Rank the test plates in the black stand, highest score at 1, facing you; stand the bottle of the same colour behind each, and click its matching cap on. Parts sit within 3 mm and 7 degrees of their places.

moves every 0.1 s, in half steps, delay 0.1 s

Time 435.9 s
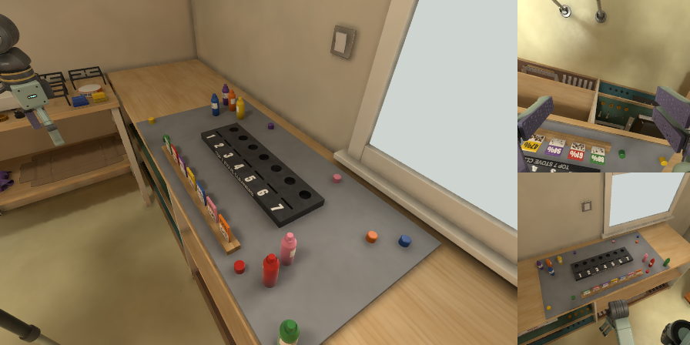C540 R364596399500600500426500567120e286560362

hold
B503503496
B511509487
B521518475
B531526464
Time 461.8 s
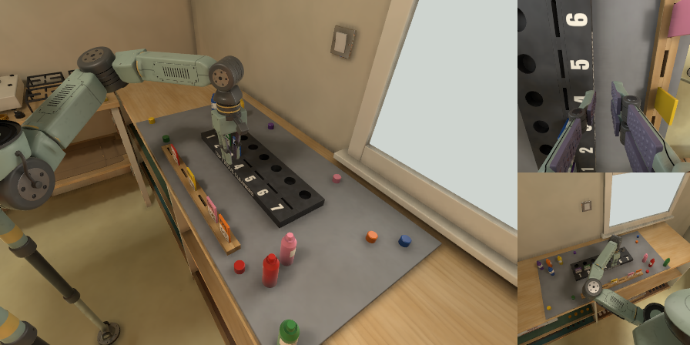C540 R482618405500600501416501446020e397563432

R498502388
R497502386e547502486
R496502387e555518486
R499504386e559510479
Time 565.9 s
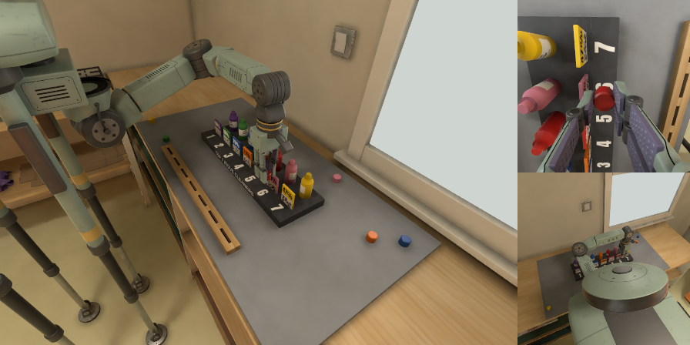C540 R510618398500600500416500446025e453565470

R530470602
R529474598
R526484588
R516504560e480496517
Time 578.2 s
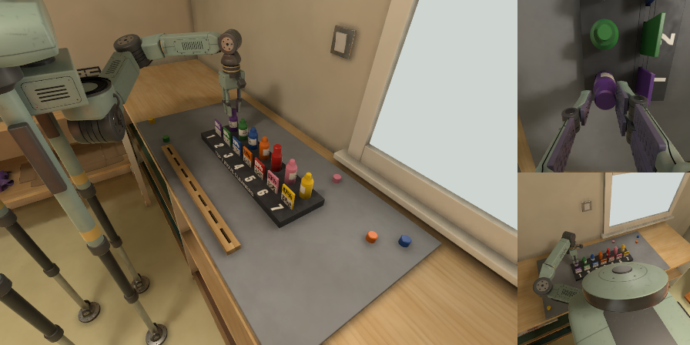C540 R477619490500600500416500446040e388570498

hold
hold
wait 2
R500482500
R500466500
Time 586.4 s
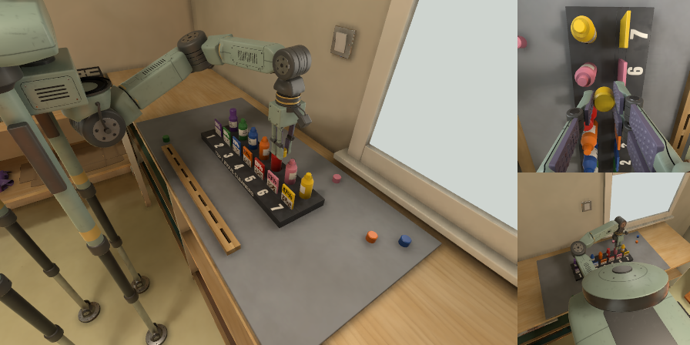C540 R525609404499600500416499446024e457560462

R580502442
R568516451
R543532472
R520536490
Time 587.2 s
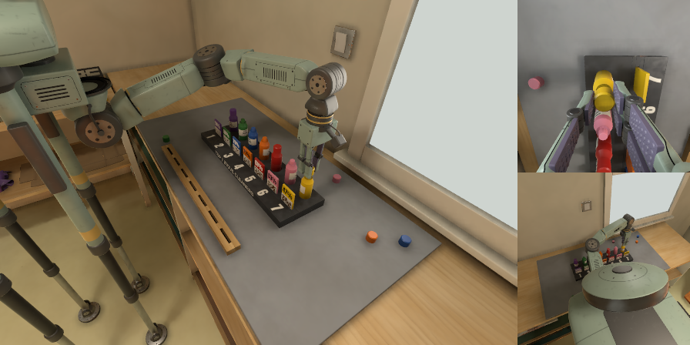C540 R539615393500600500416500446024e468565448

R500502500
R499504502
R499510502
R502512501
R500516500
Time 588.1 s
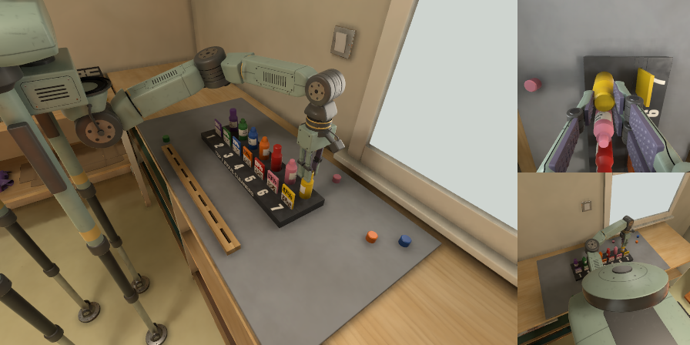C540 R539619393501600500416501446024e468566449

R500530500
hold
hold
R502518501
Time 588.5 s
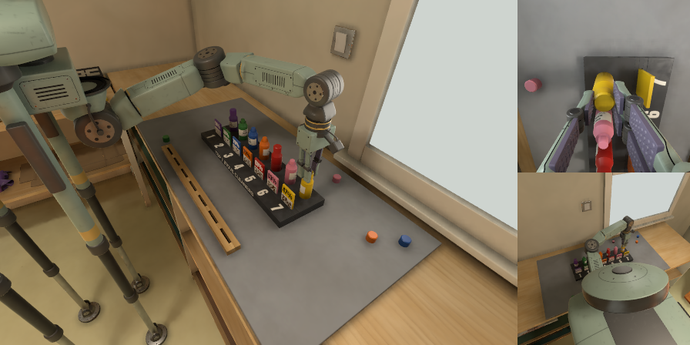C540 R539619393502600500416502446025e468566449

R500510500
R500500500
R500490500
hold
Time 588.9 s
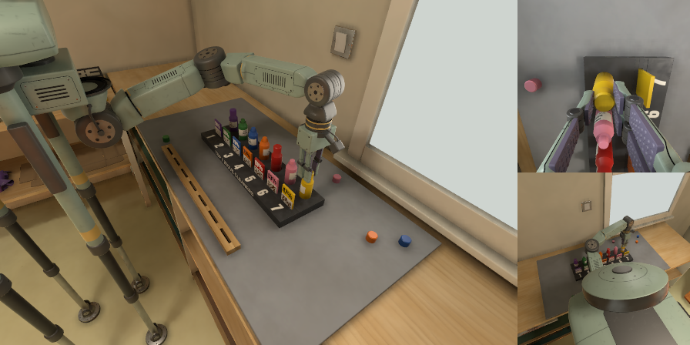C540 R539619393501600500416501446024e468566449

R500492500
hold
hold
R500506500
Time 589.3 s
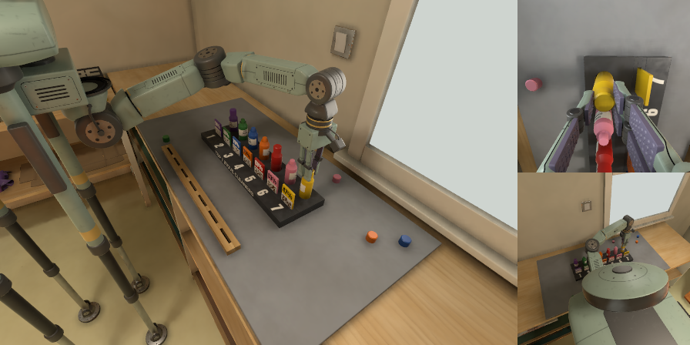C540 R539618393500600500416500446024e468566448

R501510503500500500518
R501510503
hold
hold
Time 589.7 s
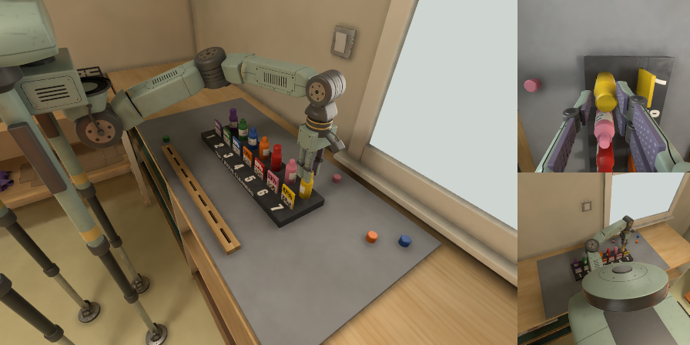C540 R539619394500600500416500446039e468567449

hold
hold
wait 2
R500478500
R500460500
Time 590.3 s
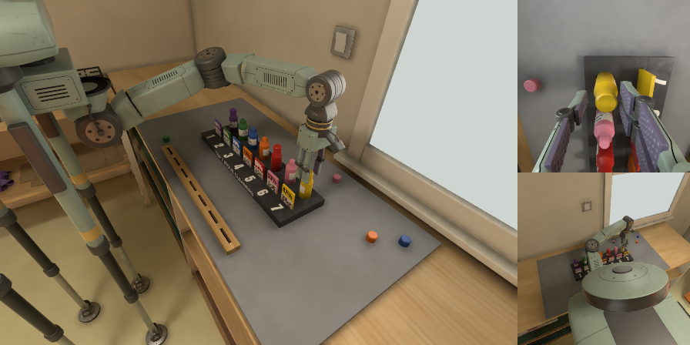C540 R539618394500600500416500446043e468566449

R498454499
R500462500
R502478501
hold
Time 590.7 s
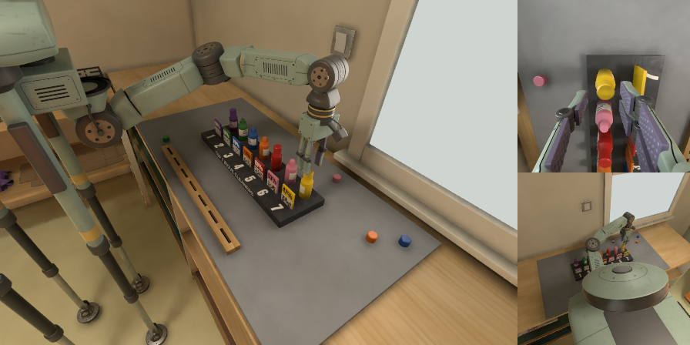C540 R539610393500600500416500446043e468562447

R500500500
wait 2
B500497500
B500492500
B500486500
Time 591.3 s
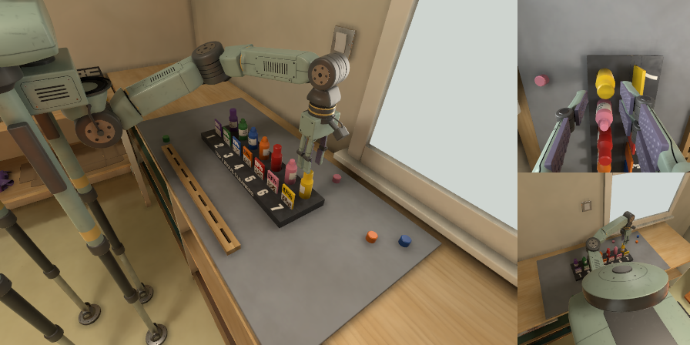C540 R540610393500600500416500446043e468562447

B500481500
B500476500
B500471500
B500467500
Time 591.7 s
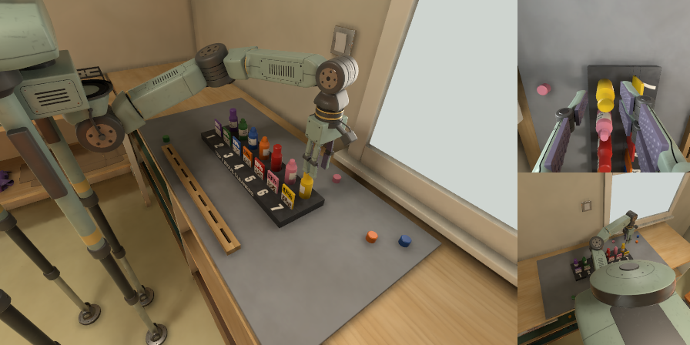C540 R544610386500600500416500446043e473562438

B500462500
B500460500
B500458499
B500457499
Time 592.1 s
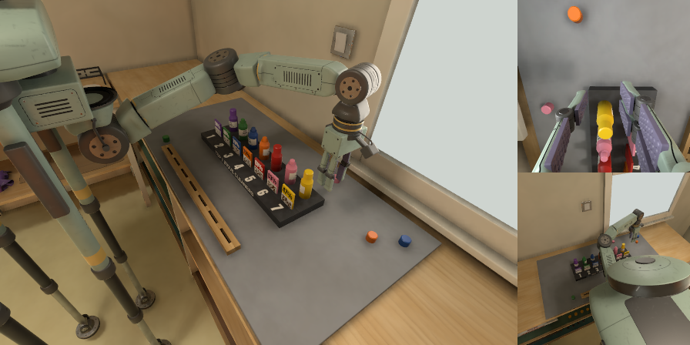C540 R553610373500600500416500446043e482562424

B500456500
B500456500
B500456500
B500458500
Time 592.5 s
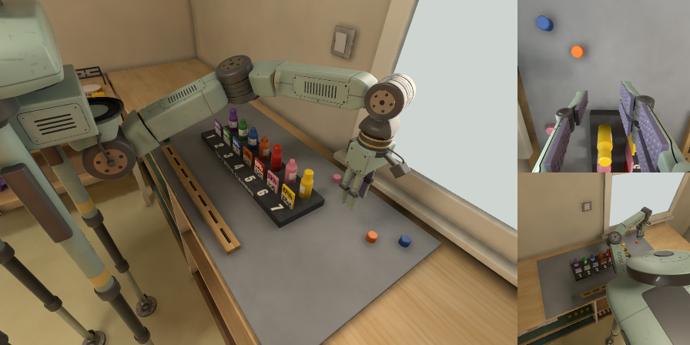C540 R563610357500600500416500446043e492562408

B500461500
B500463500
B500467500
B500471500
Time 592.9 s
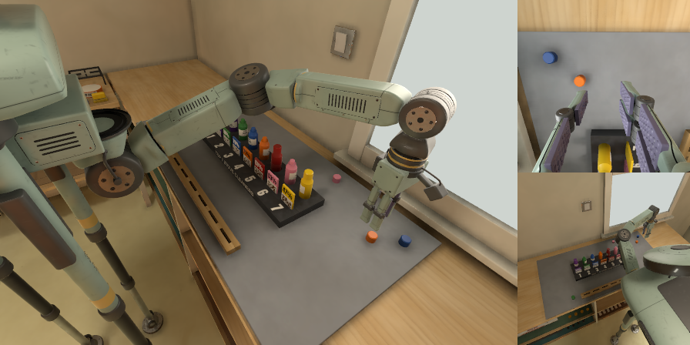C540 R572610343500600500416500446043e501562395

B500476499
B500481499
B500486500
B500491500
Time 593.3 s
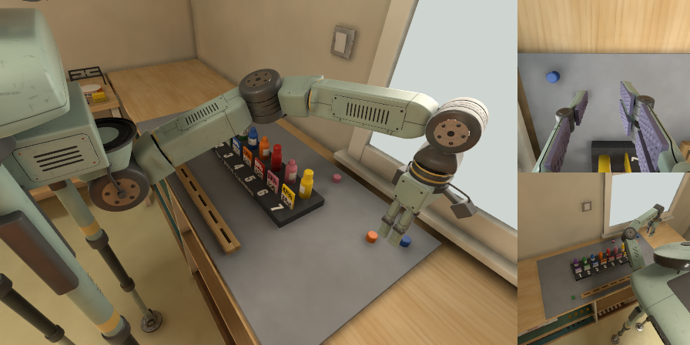C540 R577610335500600500416500446043e506562388

hold
hold
hold
hold
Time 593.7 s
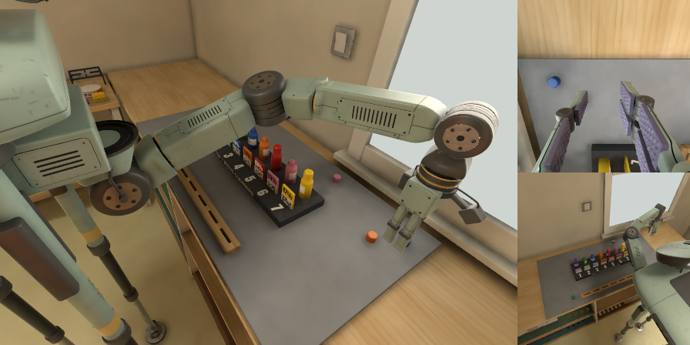C540 R578610334500600500416500446043e506562387

hold
R501508517500500500503
R503520537
R506540554
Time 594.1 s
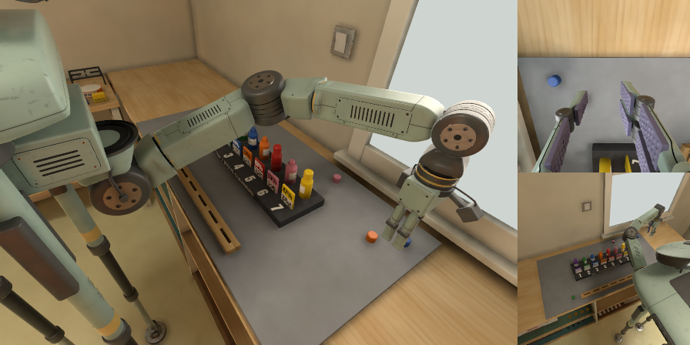C540 R578612337500600500416500446046e505563389

R506558559
R506568561
R506570561
R505566556
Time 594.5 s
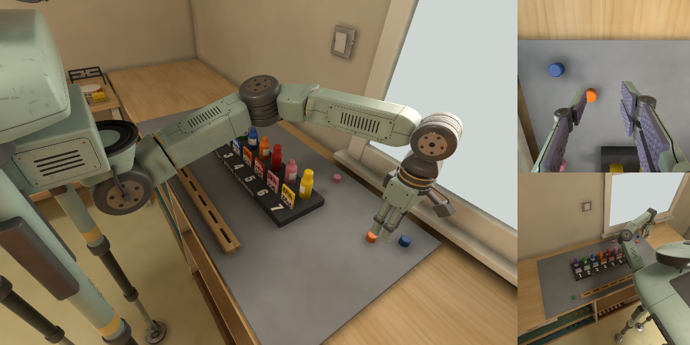C540 R579625350500600500416500446046e503570398

R504556545
R504546535
R503532522
R501518509
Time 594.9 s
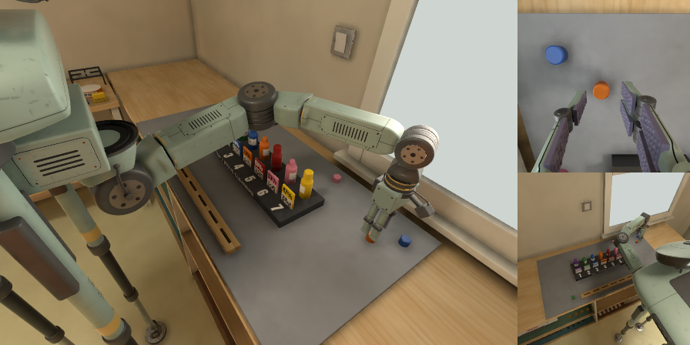C540 R580634357500600500416500446046e502574402

hold
hold
hold
R500518500
R499536502
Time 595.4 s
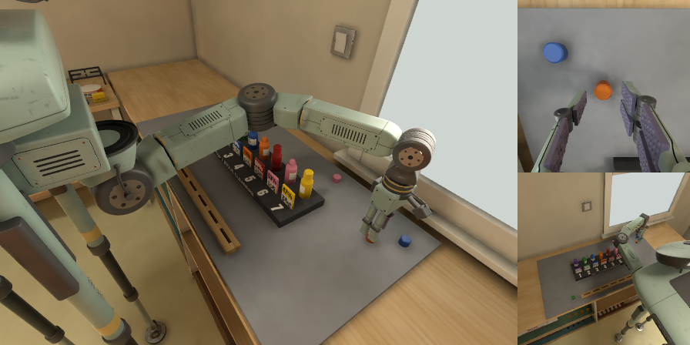C540 R580636358500600500416500446046e501575402

R499540502
R499532502500498500471
R500518500
R500510500
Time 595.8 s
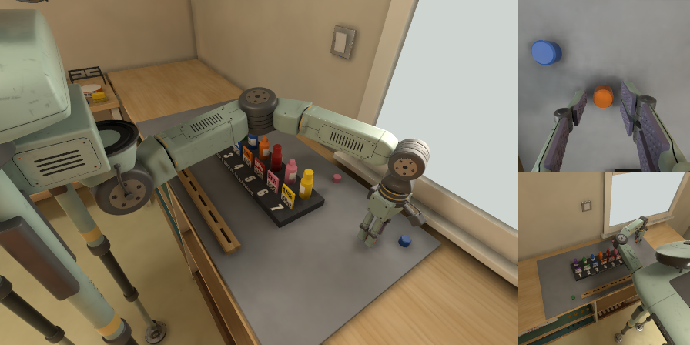C540 R580643358500600500416500446043e502579403

hold
hold
hold
hold
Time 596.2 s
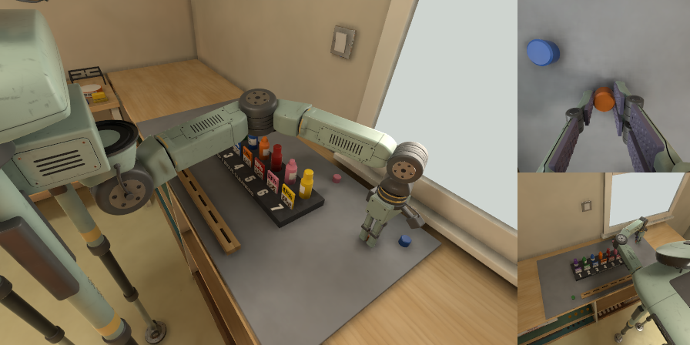C540 R580644358500600500416500445025e502579403

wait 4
R499502502
hold
hold
hold
R500492500
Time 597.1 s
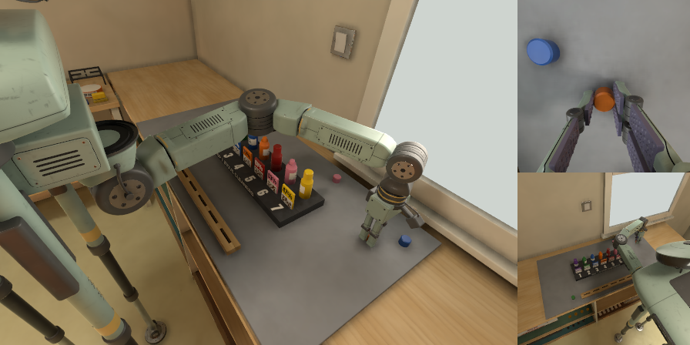C540 R580644358500600500416500446025e502579403

R500480500
R500466500
R500454500
R496428505
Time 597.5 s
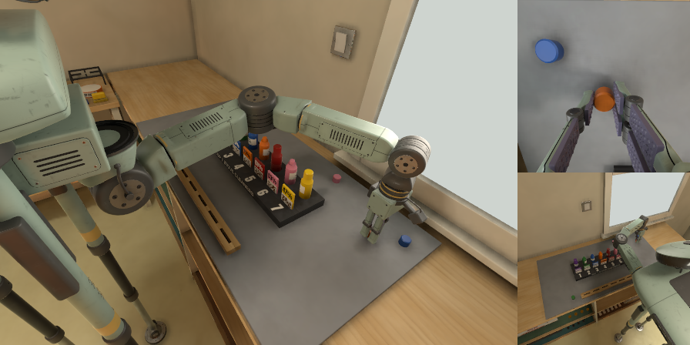C540 R580638358500600500416500446025e501576403

R492402512
R483392522
R471398533
R457424549
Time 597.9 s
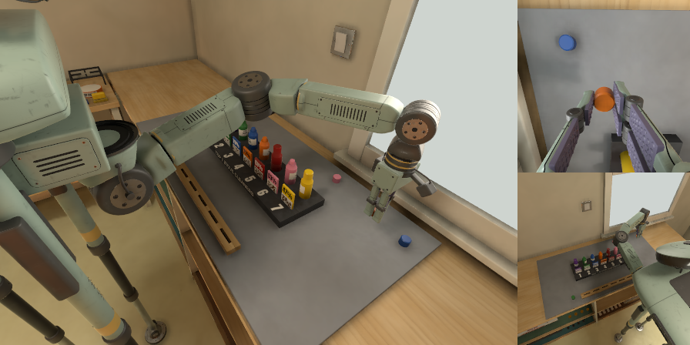C540 R576617362501600500416501446025e497566405

R443444568
R432472579
R429490584
R427500584
